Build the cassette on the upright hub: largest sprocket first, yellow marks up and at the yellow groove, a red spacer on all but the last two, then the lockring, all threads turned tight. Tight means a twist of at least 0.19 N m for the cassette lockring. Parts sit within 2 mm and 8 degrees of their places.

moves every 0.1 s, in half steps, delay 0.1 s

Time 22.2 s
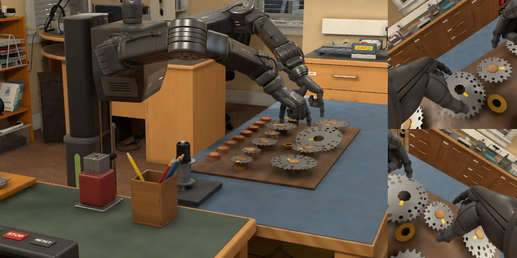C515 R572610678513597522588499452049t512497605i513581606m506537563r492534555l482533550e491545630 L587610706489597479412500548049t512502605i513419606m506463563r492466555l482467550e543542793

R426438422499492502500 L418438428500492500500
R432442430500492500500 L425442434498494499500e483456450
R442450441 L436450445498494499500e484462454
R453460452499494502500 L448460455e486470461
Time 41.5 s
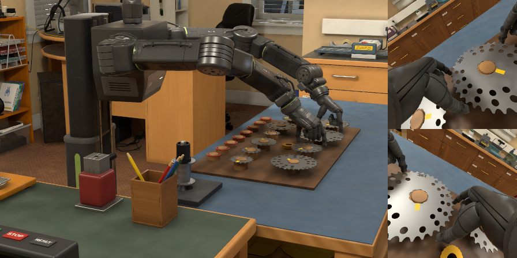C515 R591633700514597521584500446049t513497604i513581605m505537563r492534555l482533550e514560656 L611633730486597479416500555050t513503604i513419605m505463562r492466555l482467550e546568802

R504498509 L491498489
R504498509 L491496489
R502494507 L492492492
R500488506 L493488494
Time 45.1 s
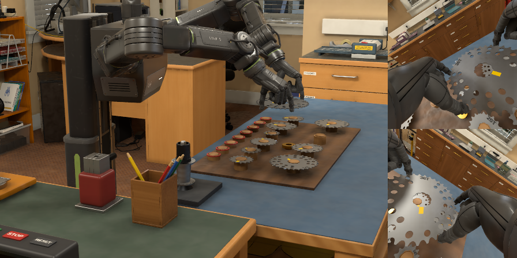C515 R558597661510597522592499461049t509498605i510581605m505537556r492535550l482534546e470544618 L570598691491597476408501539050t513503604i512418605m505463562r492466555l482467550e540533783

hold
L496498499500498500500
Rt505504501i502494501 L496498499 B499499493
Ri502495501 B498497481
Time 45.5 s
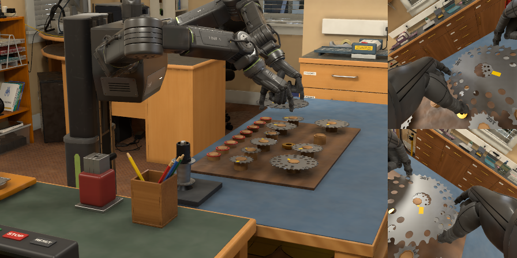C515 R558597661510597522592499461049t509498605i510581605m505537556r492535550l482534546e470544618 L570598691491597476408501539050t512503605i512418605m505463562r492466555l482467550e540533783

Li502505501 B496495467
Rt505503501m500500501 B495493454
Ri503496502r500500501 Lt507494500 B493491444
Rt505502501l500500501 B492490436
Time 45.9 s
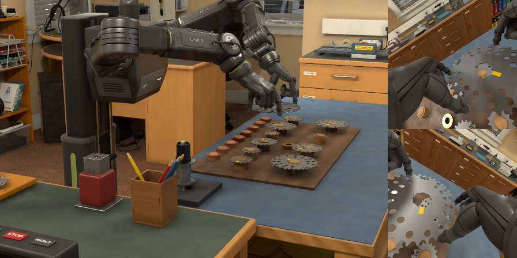C515 R546597647512597520587499451050t509497604i510582605m505537556r492535550l482534546e456544614 L561598675489597477413501549049t512503605i512419605m505463562r492466555l482467550e541533772

Rt505504501i502494501m500500501 B492489430
Rt505505501i502492501 Lt506494501i502504501 B491489426
Rt505506501m500500499r500500499l500500499 B491488426
Lt505494501 B492489428
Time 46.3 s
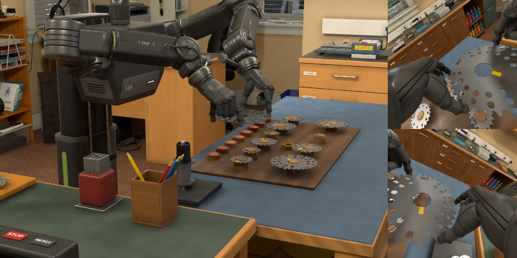C515 R517597622516597517574499433049t509497604i510581605m505537557r492535551l482534546e424544610 L539598647484597481425501566049t512503604i513419605m505463562r492466555l482467550e540533747

B492490433
Rt505504501i502495501 B493491441
Rt505503501 Lt505494501 B494492451
Ri503496501m500500501r500500501l500500501 B496494463
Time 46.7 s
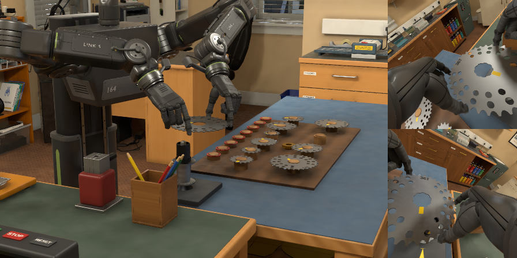C515 R485597605520597513559499419049t509497604i510582605m505537556r492535550l482534545e388544614 L511597625481597484441501580049t512502604i513418605m505463562r492466555l482467550e533533719

Rt505502501i503497501 Li502505501 B497496476
Rm500500502 Lt504494501 B499498489
Ri502496501r500500501l501500501
Rt505506501i502494501
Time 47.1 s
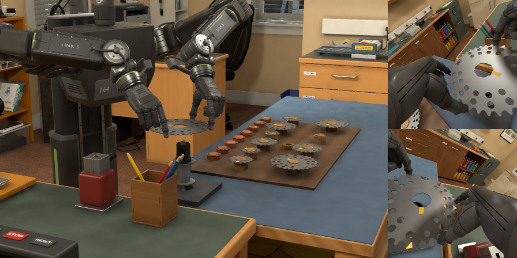C515 R478597603520597513555499417051t509496604i511582605m505537558r492535551l482534546e381543615 L505598621480597485444501583049t512502604i513419605m505463562r492466555l482467550e530533714

Ri502493501m500500499l501500500
Rt505506501r500500499l500500499
Rt505504501i503495502
Rt504503501i502497501
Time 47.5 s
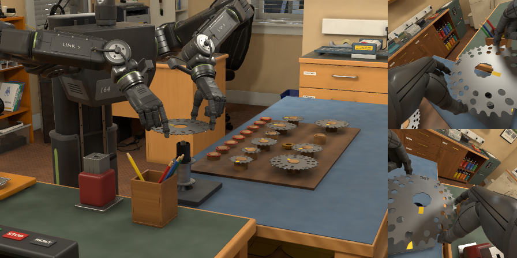C515 R479597603520597513555499417049t509497604i510581605m505537557r492535551l482534546e381544615 L505598621480597485444501583049t511502604i513419605m505463562r492466555l482467550e531533714

Rt504502501m500500501
Rt504504501i502495501r500500501l500500501 Lt505494501
Rt505506501i503494501
Rm500500499r500501500l501500500
hold
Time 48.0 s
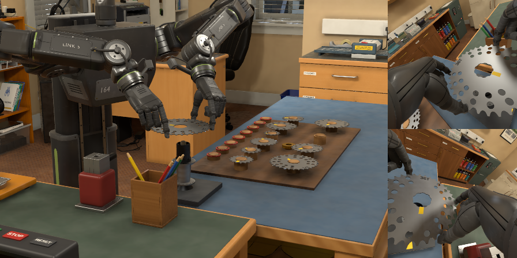C515 R478597603520597513555499417049t509498604i511582605m505537557r492535551l482534546e381544615 L505598621480597485444501583049t511502604i513419605m505463562r492466555l482467550e530533714

Rt504503501i502496501r500500499
Rt504502501 Lt505493501
R504502507t504501501i502497501m500500501r500499501l500500501 L499502504
R509514511498498499500i502498501m500500502 L502514507
R511526513r500500502 L506526510498498499500
R513538514t505506501i503494502 L505538512
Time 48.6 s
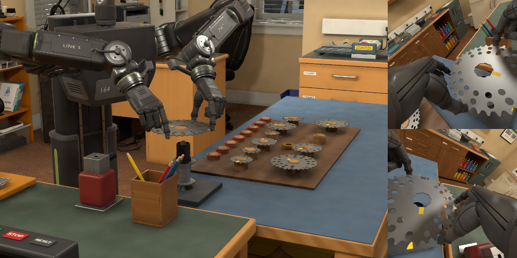C515 R479598603520597512555499417051t509496604i510583605m505537558r492534552l482534547e381544615 L506599621480597485444501583048t511501604i513419605m505463562r492466555l482467550e531534714

R511540513499498498500i503492502r500500499 L504542509
R508538510t505506501m500500498l500500499 L500538506
R504528509i502493501r499500498 L497530503
R502518507500498500500l500500498
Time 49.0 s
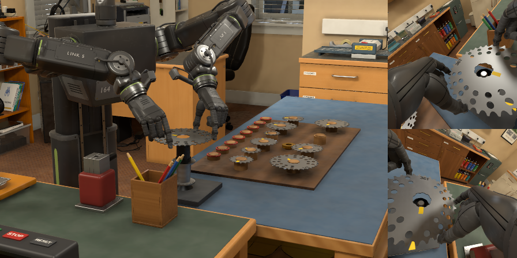C515 R480604604521597512556498417050t509497604i511582605m505537558r492534551l482534547e383546614 L507605622480597484443502582048t511501604i513418605m505463562r492466555l482467550e532537714

Rm500500499r500501499 L495508503
Li502506501
Rt504504501i502495501
Rt504503501i502496501l500500501
Rt504502501i502497501m500500501r500500501 Li502505501
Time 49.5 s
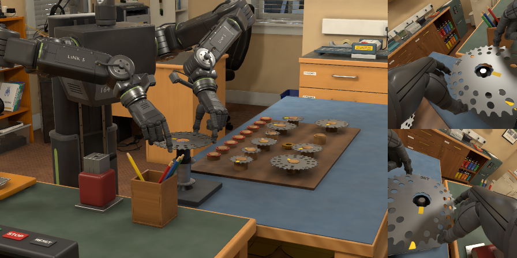C515 R480606604520597512556498417050t509496604i510581605m505537556r492535550l482534545e384547614 L507607622480597484443502582047t511501604i513419605m505463562r492466555l482467550e533538713

R502496507498500499500i502498501m500500502 L498500501498500499500
R504496507496500501500t505504501i503496501r500499502l501500501 L498502501496500501500
R504498507t505507501i503494501r500499501 L499504502
R504502507496498501500i503493501m500500499r500500499 L499506502495500503500
R503508505l500500499 L497510503
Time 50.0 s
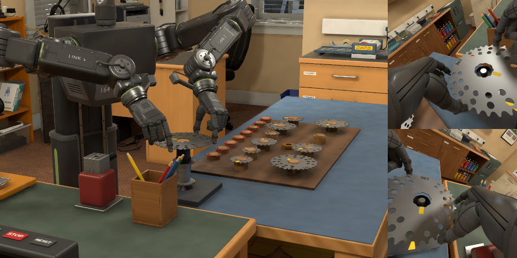C515 R480606604520597510556497417050t509497604i511582605m505537558r492534552l482534547e384547614 L507607622480596483443503582047t511501604i513419605m505463562r492466555l482467550e533538714

R503510505t504504501i502494502 L495512503i502504501
R503514505t504502501i502496502 L496514501e496504493
R502516507t504501501i502497501m500500501r500500501l500500501 L496516501e496508491
R502518507t505503501i503495501 L498520501e496508491
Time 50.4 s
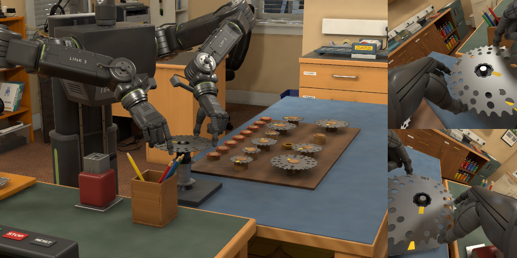C515 R480608604520598510557497418050t509497604i510582605m505537557r492535550l482534546e385548613 L507609622479596482443503582047t511501604i513419605m505463562r492466555l482467550e534540714

R502522507t505506501i503493501 L496524501t505495501e499516489
R502526507t505507501m500500499r500500499l500500499 L498528501
R503532505 L496532501
R503530505t504505501 L496530501i501504501
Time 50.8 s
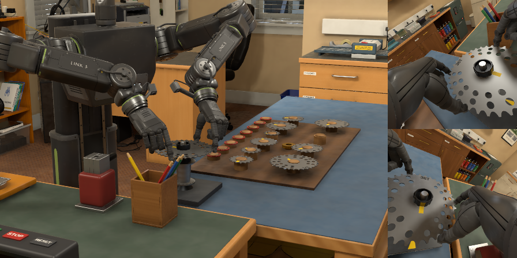C515 R480612604520598509557497418049t509497604i510582605m505537557r492535551l482534546e385549613 L507613622479596482443504582047t511501604i513419605m505463562r492466555l482467550e533541713

R503526505t504503501i503496501e511506497 L496526501
R502518507t504502501i502497501r500500501l500500501 L498518501
Rt504502501m500500501 L498510501
Rt504502501i502498501m500500502r500500502l500500502 Lt505496501
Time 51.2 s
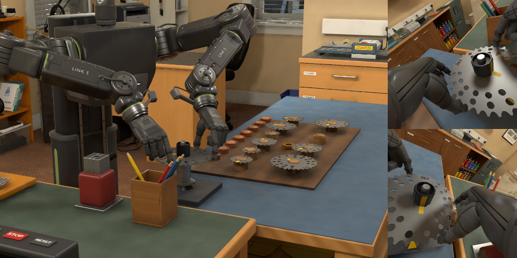C515 R480616604520598510556497418051t509496604i510582605m505537557r492535551l482534546e386551613 L507617622479596482443503582047t511501604i513419605m505463562r492466555l482467550e534544712

Rt504505501i502495501
Rt504506501i503493501r499500500l501500500
Ri503492502m500500499r499500499l501500499
Rm500500498r500500498l500500498
R501498504t502503501i501496501m500500499r500500499l500500499 L499498504t505500501i502499501
R499498504t501500500i500500499m500500501r500500501l500500501 L500498506t505504499i502494499
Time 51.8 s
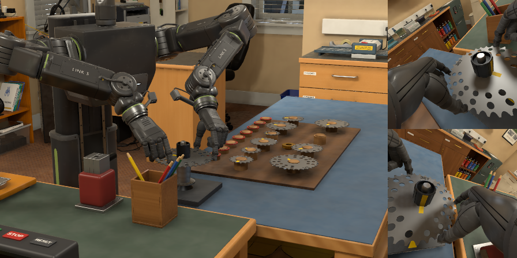C515 R480617604520598510556497418049t509497604i511582605m505537558r491535551l482534546e386551613 L507618622479596482443504582048t511501604i512419605m505463562r492466555l482467550e534545711

R496498501t500499500i500501500 L504498507t505504499i502494498
R494496500t500498500i500502500r500500501 L506498508t504504499i501495498
R491494495t500497500i500502500 L510498509i501494498
R486492492t500497500i500503500 L513492512i500495498
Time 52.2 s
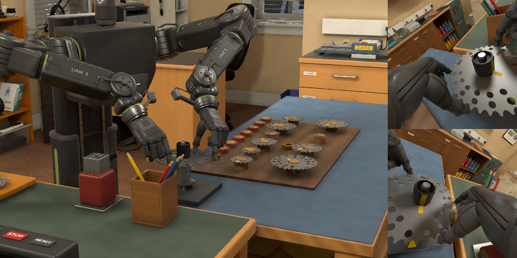C515 R480617604520598510557497418052t509496604i510584605m505537558r492534552l482533547e386551613 L507618623479596481443504582054t514506604i514415605m505463562r492466555l482467550e534545712

R484482491t502495499i501506499m500500502r500500502l500500501 L515480514t499503500i499496499
R487464494t503496499i502504499m500500503 L511460511t497503500
R492444498m500500503r500499502l500500501 L508440508i499498499e497460518
R494426500r500500502l500500501 L504422507e493450519
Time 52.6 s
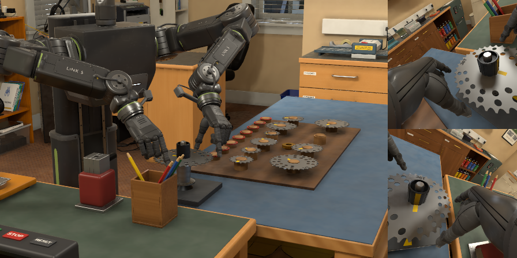C515 R478614602520598510557496418059t511491604i511588604m505537560r492534553l482533548e383551613 L510615624479596482443504582060t514509604i514411604m505463562r492466555l482467550e536543714

R496420501t501499500m500500501 L504416507t500501500e490448520
R496422501i501503499r500500501 L502420507
R498436501l501500501 L503434505
R499458502 L501458504
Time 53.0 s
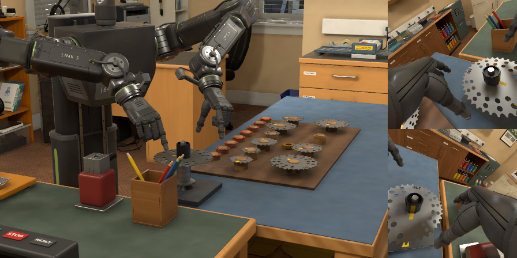C515 R477602602520598510557496418059t512489603i513586605m505537562r492534555l482533549e379546615 L510602625479596482443504582061t513511603i513411604m505463562r492466555l482467550e534534718

hold
Rl500499501
hold
hold
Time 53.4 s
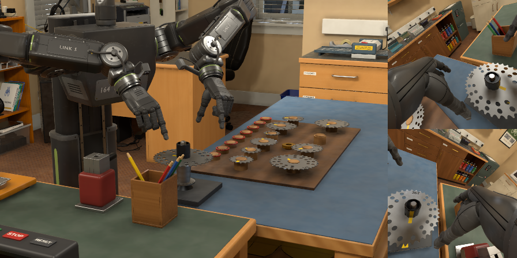C515 R477598602520598510557497418059t512489603i513586605m505537562r492534555l482533550e379545615 L510598625479596482443503582061t513511603i513411604m505463562r492466555l482467550e534533719

hold
hold
hold
R501498504 L501500502
hold
hold
L501498504
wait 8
Li501500500m500500507
Li504500500m499493524
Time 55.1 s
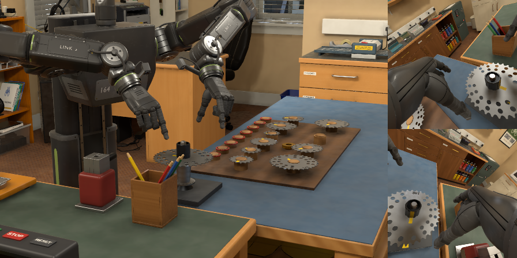C515 R477598602520598510557497418059t512489603i513586605m505537562r492534555l482532550e379545615 L511598625479596482443503582061t513511603i513411604m505463562r492466555l482467550e534533719

Li506500501m499471539
Lm500452534
Lm501460520
Li501500500m501474503
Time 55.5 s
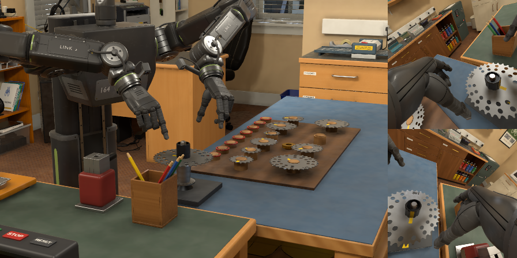C515 R477598602520598510557497418059t512489603i513586605m505537562r492534555l482532550e379545615 L511598625479596482443503582078t513511603i519411604m504430604r492466555l482467550e534533719

Li501500500m501487500
hold
R498498501500498500500 L501504511501506498500t500496501i500507501m500506500
R488494497502494499500 L502514530503518497500t500490501i500513501m500512500
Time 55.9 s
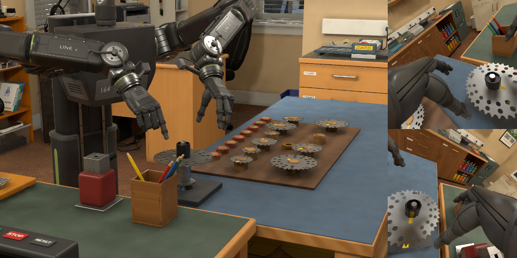C515 R477598602520598510557497418059t512489603i513586605m505537562r492534555l482532550e379545615 L511598625479596482443503582081t513511603i520411604m505411605r492466555l482467550e534533719

R481492495502488499500 L503524549504532493500t500488501i500514501
R473488493502484499500 L505530564506540491500t499487500i500511500m500510500
R471488492502482499500e464506509 L504534569506544491500t499495500i500505500m500505500e530508550
R470488490502480499500 L505534572506544491500t500494500i500503500m500505500e528508549
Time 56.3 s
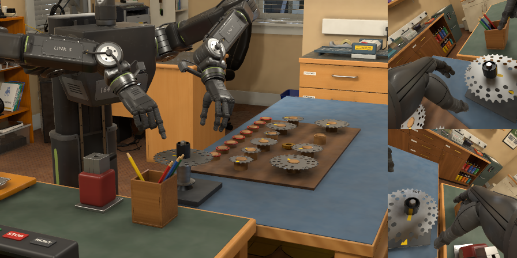C515 R475597601520597512561497421059t512489603i513586605m505537562r492534555l482532550e376546616 L511601631480597486455504589061t513499604i520426605m505424605r492466555l482467550e538534724

R470488490502480499500 L505536572505546491500t500494500i500503500l500500499e526508549
R468488489502480499500 L503536571505546491500t500499500i500501500m500501500l500501500
R468486489502480499500 L503536571505546491500t500499500
R468486489502480499500 L503536571503546490500i500499500e531534554
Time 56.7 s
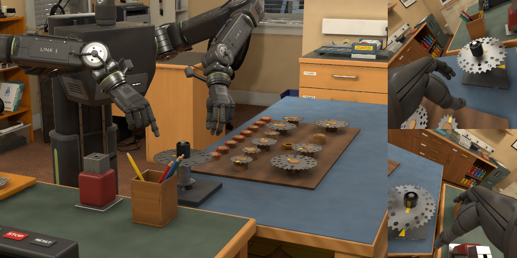C515 R469595599519597516570498429059t512489603i513586605m505537562r492534555l482532550e368548618 L512608643483598494482503598052t513493604i520429605m505428605r492466555l482467550e543536734

R470486490502480499500 L503534571503546490500e529536554
R470488490504480499500 L503536573503546490500e528540555
R470488490502480499500 L503536573501546490500e526542557
R470488490504480499500 L503536571501546490500e524546556
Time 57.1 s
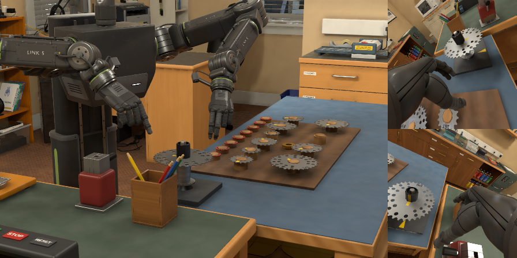C515 R465594597518597519577498436059t512489603i513586605m505537562r492534555l482532550e365550619 L513613653488599499504502600052t513493604i520429605m505428605r492466555l482468550e547540741

R468488489502480499500 L503538571499546489500
R470488490502478501500 L503538573499546489500
R470488490502480501500 L503538573499546489500
R470488490504480501500 L503540573499546489500
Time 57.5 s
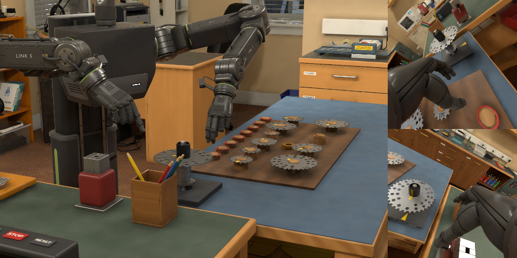C515 R459592595516596523584499446059t512489603i513586605m505537562r492534555l482532550e361553621 L514620666494600501531501595052t513493604i520429605m505428605r492466555l482468550e551548752

R472488490504482499500 L502542567499542489500
R474488491502482499500 L502544554498534491500e507542535
R479490494502486499500 L502542540499524496500e506542524
R486494496 Le504532516
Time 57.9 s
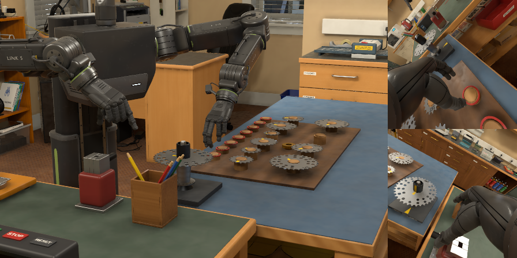C515 R455590593514596526589500454059t512489603i513586605m505537562r492534555l482532550e360554621 L515626675499600500550500587052t513493604i520429605m505428605r492466555l482468550e552553758

L501514513
hold
hold
hold
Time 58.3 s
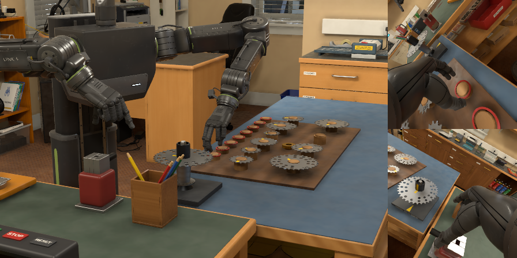C515 R454590593513595527590500457059t512489603i513586605m505537562r492534555l482532550e359554622 L515629677500600500555500584052t513493604i520429605m505428605r492466555l482468550e552556760

L498514501
L496526501
L496532501
L498530501499500498500
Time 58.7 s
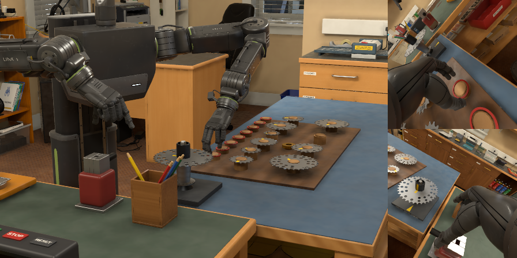C515 R454590593513595527590500457059t512489603i513586605m505537562r492534555l482532550e359554622 L515632677500600500555500584052t513493604i520429605m505428605r492466555l482468550e552557760

hold
L499512504
hold
hold
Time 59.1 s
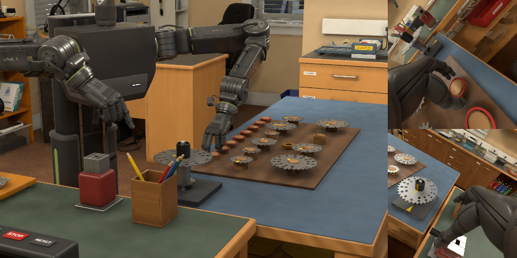C515 R454590593513595527590500457059t512489603i513586605m505537562r492534555l482532550e359554622 L515635677501600500555500584052t513493604i520429605m505428605r492466555l482468550e552559758

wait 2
Lt500495500i500505500m500505500
L499498502
Lt500495500i500505500m500505500
Lt500496500i500505500m500505500
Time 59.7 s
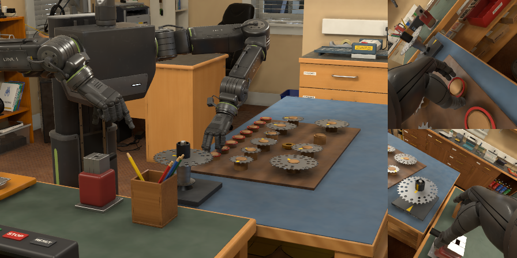C515 R454590593513595527590500457059t512489603i513586605m505537562r492534555l482532550e359554622 L515635677501600500555500584045t513490604i520432605m505431605r492466555l482468550e552559758

Lt500496500i500505500m500505500
Lt500496500
Lt500499500i500501500m500500499
Lm500499500r500500499l500499499
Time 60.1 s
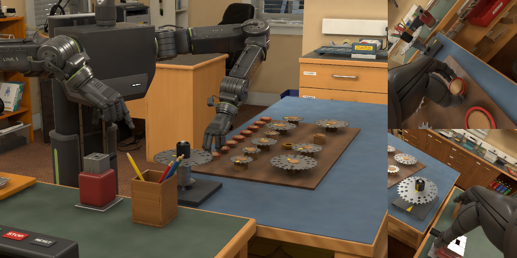C515 R454590593513595527590500457059t512489603i513586605m505537562r492534555l482532550e359554622 L515635677501600500555500584038t513487605i520436606m505436606r492466555l482468550e552559758

hold
hold
Lt500498500m500501500
hold
L498500499i500502500
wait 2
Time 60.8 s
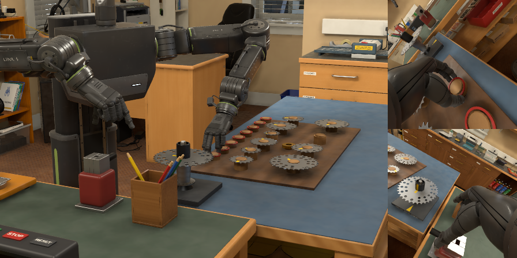C515 R454590593513595527590500457059t512489603i513586605m505537562r492534555l482532550e359554622 L515635677501600500555500584038t513487605i520436606m505436605r492466555l482467549e552559758

hold
hold
L499496504
L499490502
L498478501t501498500
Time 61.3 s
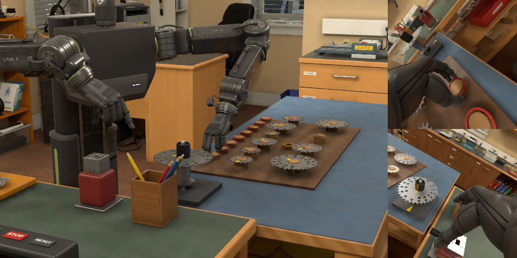C515 R454590593513595527590500457059t512489603i513586605m505537562r492534555l482532550e359554622 L515635677501600500555500584038t513487605i520436606m505436605r492466555l482467549e552559758

L497466497500498500500
L491456479500492500500
L484448458500484500500
L477442434499476502500e492460438
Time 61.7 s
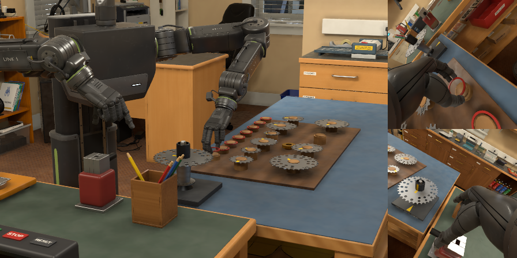C515 R454590593513595527590500457059t512489603i513586605m505537562r492534555l482532550e359554622 L514630675501600500553500585038t513487605i520436606m505436605r492466555l482467549e552557758

R498498501 L469436415499470502500
L467430402500466500500
L464428397498464499500
L462426394498462499500
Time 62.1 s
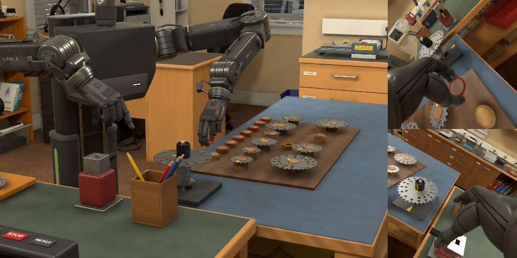C515 R453590592513595527590500457059t512489603i513586605m505537562r492534555l482532550e359554622 L509618660500600501536499593038t513487605i520436606m505436605r492466555l482467549e550549743

L462426394498460499500
L461426392498460499500e453454400
L461428392498460499500e444456400
L462432390498460499500e436460400
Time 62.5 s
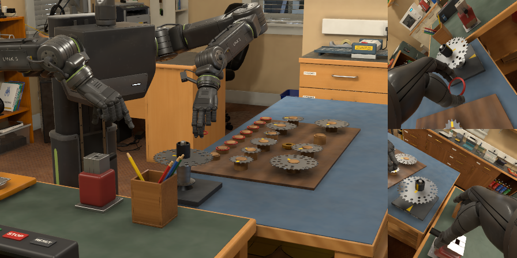C515 R453590592513595527590500457059t512489603i513586605m505537562r492534555l482532550e359554622 L504609644500600501518499598038t513487605i520436606m505436605r492466555l482467549e545544732

L460440388498460499500e430468400
L460454388498458499500e422480398
L462470390496460499500e418492399
L466492404496464499500e425506411
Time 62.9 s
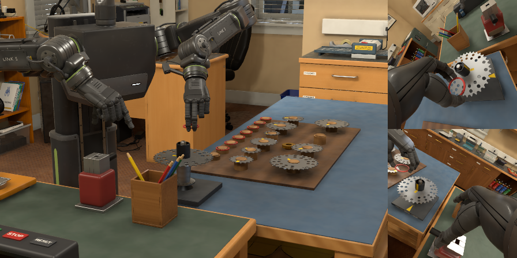C515 R453590592513595527590500457059t512489603i513586605m505537562r492534555l482532550e359554622 L498600626500600502496498600038t513487605i520436606m505436605r492466555l482467549e534538716

L472514422496470499500e436518424
R501498504 L483530450e457524447
L491538473498490499500e474524466
L498530491
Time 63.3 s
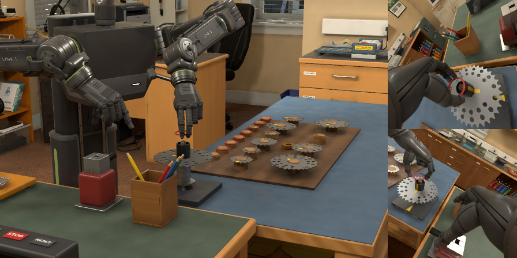C515 R453590592513595527590500457059t512489603i513586605m505537562r492534555l482532550e359554622 L493603613500600501480499598038t513487605i520436606m505436605r492466555l482467549e523540702

hold
hold
hold
hold
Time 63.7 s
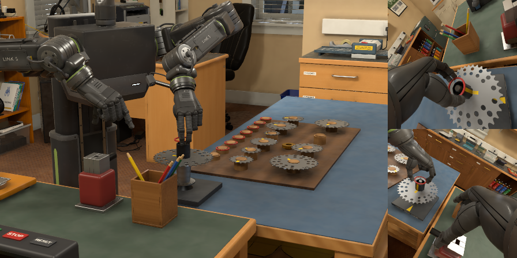C515 R453590593513595527590500457059t512489603i513586605m505537562r492534555l482532550e359554622 L493605613500600500480500598038t513487605i520436606m505436605r492466555l482467549e522541701

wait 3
L501498504
hold
hold
L501500502
L503502503
hold
hold
